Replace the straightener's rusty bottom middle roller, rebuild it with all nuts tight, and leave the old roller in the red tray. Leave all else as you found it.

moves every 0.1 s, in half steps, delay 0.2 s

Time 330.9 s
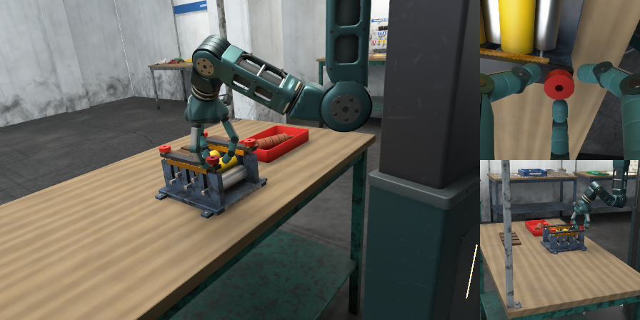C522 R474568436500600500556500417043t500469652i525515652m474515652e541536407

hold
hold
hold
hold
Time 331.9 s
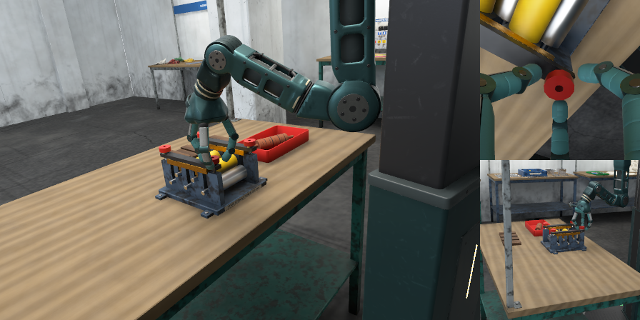C522 R474568437500600500579500438043t500470652i526515652m474515652e545535405

Rt500510500i491495500m509495500
Rt500503499i495497498m505497498
Rt500514494i482489491m519489491
Rt500524487i470483480m530483480
Rt500527486i468482478m531482478
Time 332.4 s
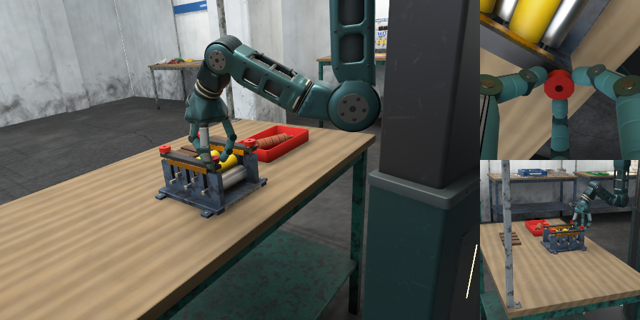C522 R474568437500600500579500438027t500476651i519511651m482511651e545535405

Rt500521490i475485484m524486484
R498496501
R498496501500514500500
R498496501500540500500
R498496501500558500500t500522489i473484482m526485483
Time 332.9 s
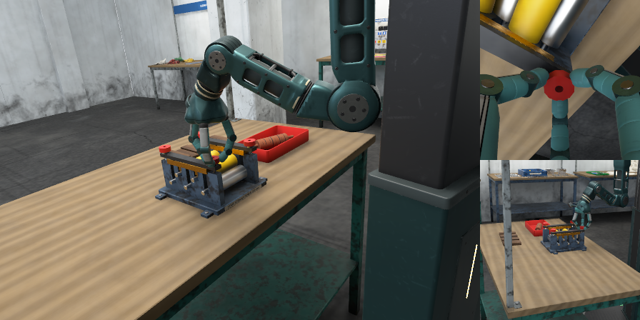C522 R474568437501600500578500438024t500478651i518510650m483510650e545535405

R498498501501566502500t500525487i470482479m529483479
R499498503501558502500t500527484i466481474m533481475
R501496502500542500500t500529483i465480472m534480473
R501496502500530500500
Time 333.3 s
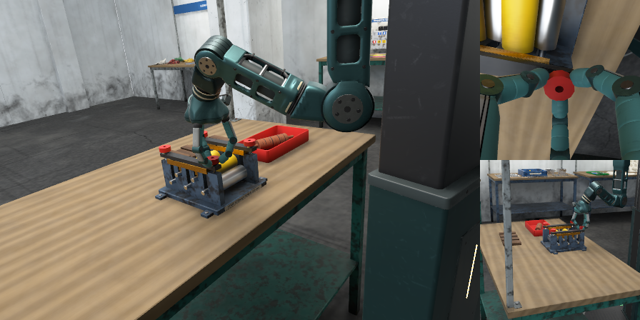C522 R474568437500600500549500413024t500478651i518510650m483510650e542536406

R501496502500526500500i465480473
R501496502500526500500
R501496502500526500500
R500500500500498500500
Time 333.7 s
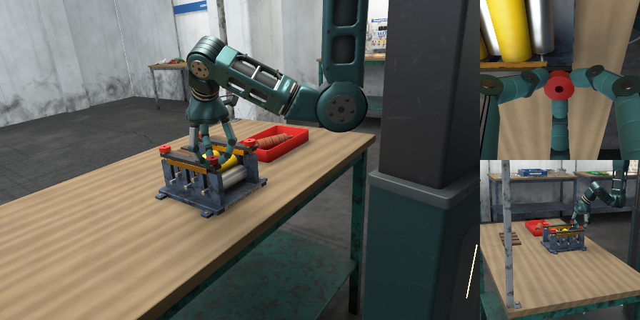C522 R474568437500600500530500405024t500479651i518510650m483510650e539536407

hold
hold
hold
hold
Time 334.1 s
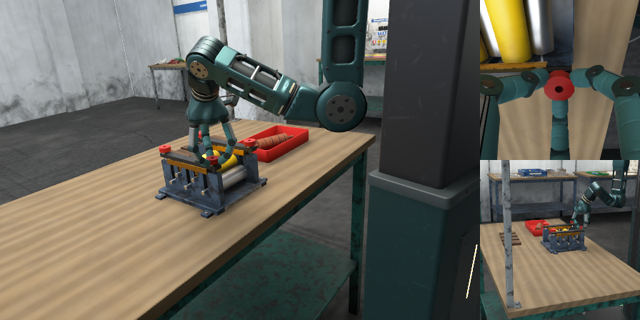C522 R474568437500600500530500404024t500479651i517510650m483510650e539536407

Rt500525486i469483478m530483478
Rt500511495i486492493m514492493
Rt500499500i500500501m500500501
R501498502t500499500i501500500m499500500
R501498502t500499500i501501500m499501500
R500492500t500499500i501501499m499501499
R500474500500500500500t500496500i504502500m497502500
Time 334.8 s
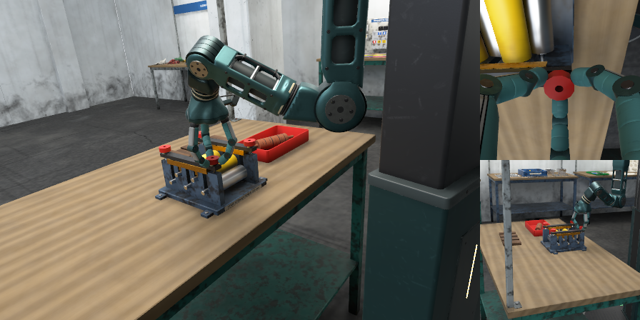C522 R474568437500600500529500404028t500476651i519511652m481511651e539536407

R498452504500496500500t500492500i508504500m492504500
R481438518500488500500t500492501i507504501m493504501
R458436535500480500500t500496501i505503501m494503501
R437458554499474498500t500499501
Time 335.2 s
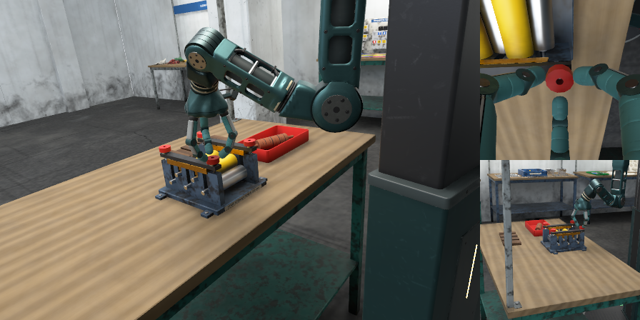C522 R473563437499600500530500405036t500472651i523513651m478513651e536536408

R423482568499472498500
R416496575500472500500
R416496575501472502500
R416496573501472502500
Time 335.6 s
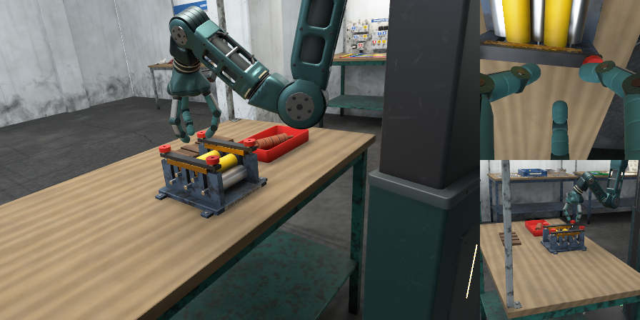C522 R460554449500600499548499412046t500468652i527516652m473516652e517533416

R421502569501472502500
R441534552501474502500
R463566532501476502500
R483574511501484502500
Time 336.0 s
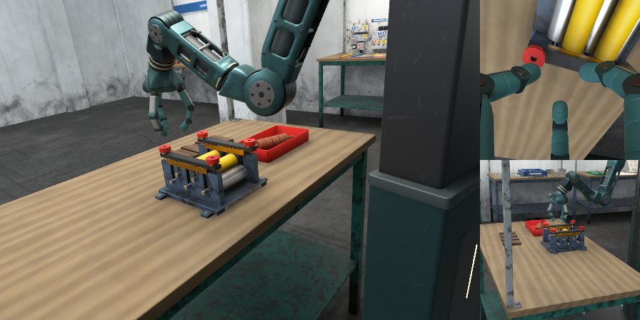C522 R445554462501600499563499422046t500468652i527516652m473516652e507528423

R497560502
R502536496501498502500
hold
hold
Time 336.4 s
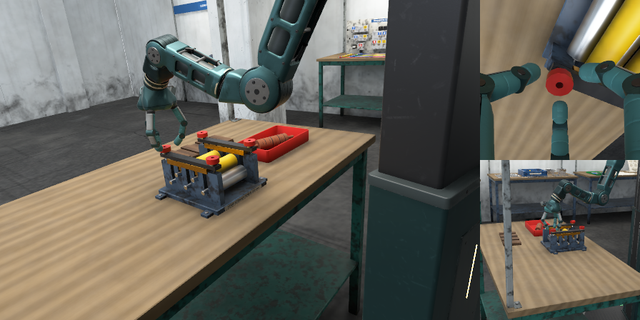C522 R440566467501600500571499430046t500468652i527516652m473516652e507528424

hold
hold
hold
Rt500505500i496498500m504498500
